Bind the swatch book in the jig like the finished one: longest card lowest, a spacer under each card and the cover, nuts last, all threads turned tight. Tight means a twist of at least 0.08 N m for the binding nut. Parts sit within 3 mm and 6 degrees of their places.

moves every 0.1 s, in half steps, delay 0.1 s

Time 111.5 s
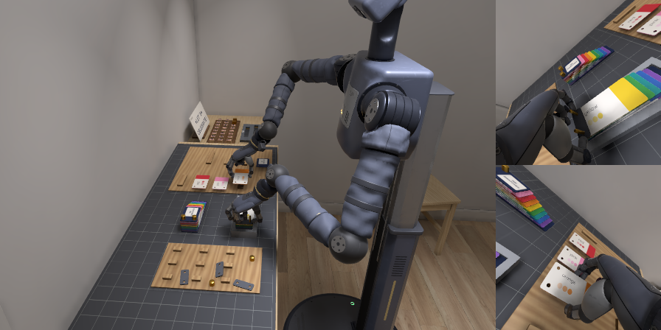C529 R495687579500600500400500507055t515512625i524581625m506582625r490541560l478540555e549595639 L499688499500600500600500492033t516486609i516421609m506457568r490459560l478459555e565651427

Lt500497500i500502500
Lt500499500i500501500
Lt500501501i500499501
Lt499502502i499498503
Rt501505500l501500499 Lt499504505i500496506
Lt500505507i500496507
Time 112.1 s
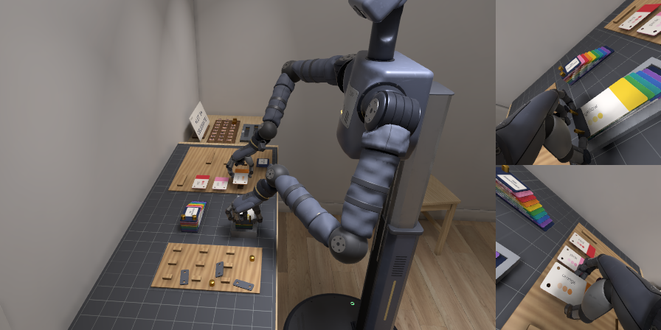C529 R495687579500600500400500507055t515512625i524581625m506582625r490541560l478540555e549595639 L499688499500600500600500492035t515488611i515419611m506457568r490459560l478459555e565651427

Lt500503506i500497506m500500503r500500502l500500502
Lm500500505r500501504l501502503
R501498498 Lt500500501m500500505r500501505
R502492488 Lr500500502l500501503
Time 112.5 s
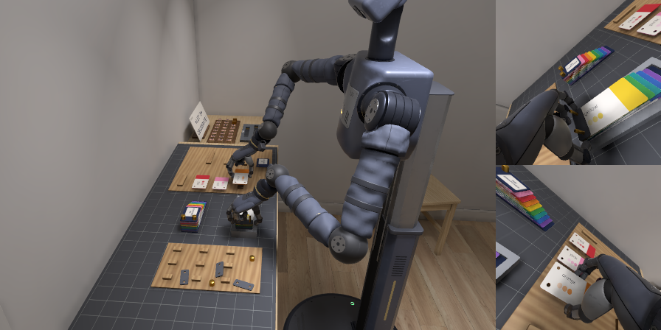C529 R495687579500600500400500507055t515511625i524581625m506582625r490541560l479540554e549595639 L499688499500600500600500492041t515492618i515415618m506457571r490460563l479461557e565651427

R502482475 L501498498m500500502r500500502
R503470461 L499486497
R503462446 L494474492502502501500
R503460429e456498468 L480472477502514501500
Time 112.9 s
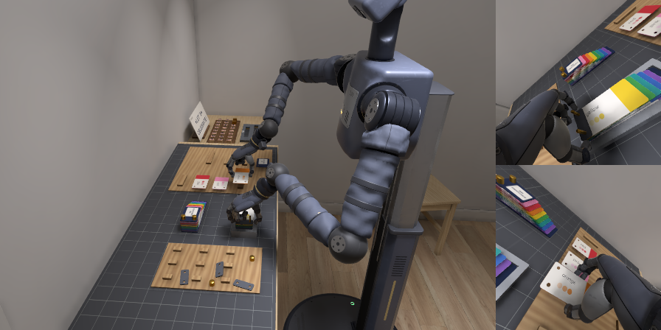C529 R496682572500600500400500507055t515511625i524581625m506582625r490541560l479540554e547595638 L499686499500600500600500491041t515492618i515415618m506457574r490460566l478461559e564650427

R505464417e445502456 L465476459500528500500
R506478407501502498500e439514444 L452484442498544499500
R506492405e438522433 L444492433501556498500
R507498403e443528426 L441496430501562498500
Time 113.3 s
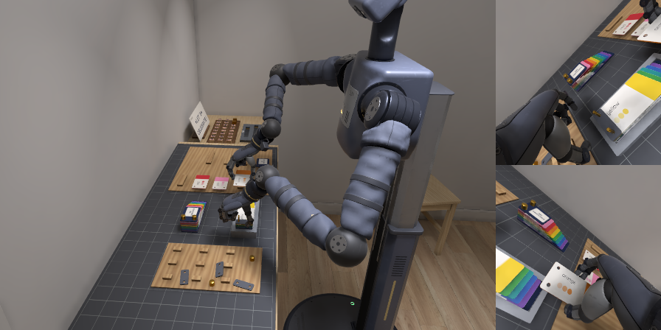C529 R497676554500600500400500508055t515511625i524581625m506582625r490541560l479540554e536596628 L491682489500600499594499466041t515492617i515415618m506457574r490460566l478461559e560643416

R506498405e448528421 L442496428502564501500
R508500408e453526419 L442496428502562501500
R508500408497500501500e460524417 L441498430500560500500
R506500413e468522420 L443500432501560498500
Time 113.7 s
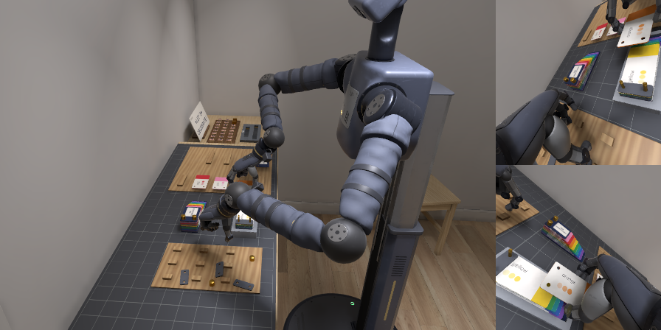C529 R499675533500600500400500508055t515511625i524581625m506582625r490541560l479540554e524602611 L478681473500600499568499427041t515492617i515415618m506457574r490460566l478461559e552626402

R505502422 L444500433503558499500
R503506434 L444504435502560501500
R505510447 L446508435500560500500
R504510463 L451512444500548500500
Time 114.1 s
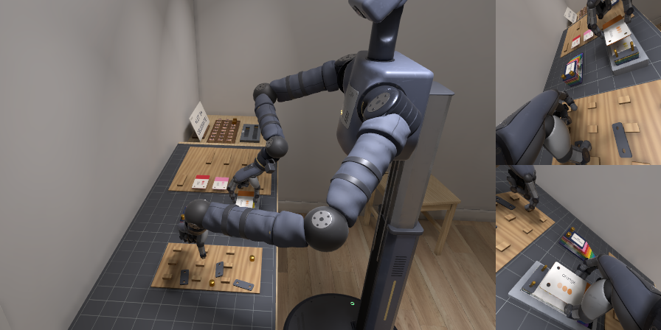C529 R500676516500600500400500508055t515512625i524581625m506581625r490541560l479540554e518607594 L465682458501600500530499405041t515492617i515415618m506457574r490460566l478461559e543620404

R501506479 L459516453500532500500
R501504492 L470518463499516502500
L479514474
L491508484
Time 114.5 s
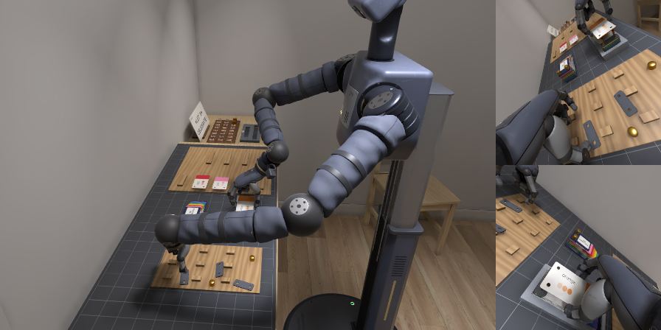C529 R500678512500600499400500508055t515512625i524581625m506581625r490541560l479540554e518609589 L457685448500600500510500400041t515492617i515415618m506457574r490460566l478461559e532619414

hold
hold
hold
R500502500 L498510499
R500504500502500501500 L498518499
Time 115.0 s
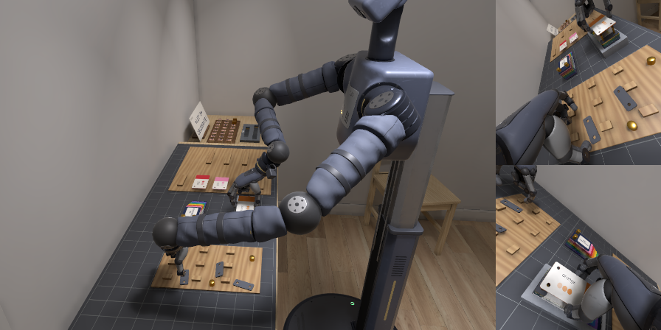C529 R500678512500600499400500508055t515512625i524581625m506581625r490541560l479540554e518610589 L456686447500600500510500401041t515492617i515415618m506457574r490460566l478461559e531619415

R500504500 L497524501
R500504500e497496495 L497528501
R500508500 L500530500
R500508500 L500530500500498500500
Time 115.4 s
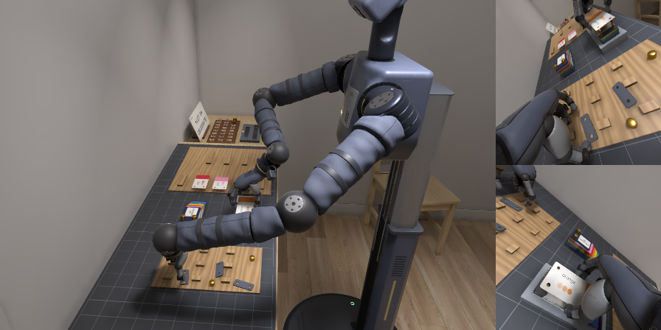C529 R500679512500600500400500508055t515512625i524581625m506581625r490541560l479540554e518609588 L456691447500600500510500401041t515492617i515415618m506457574r490460566l478461559e529620419

R502506501 L500528500
L500522500
L500516500
L502514501
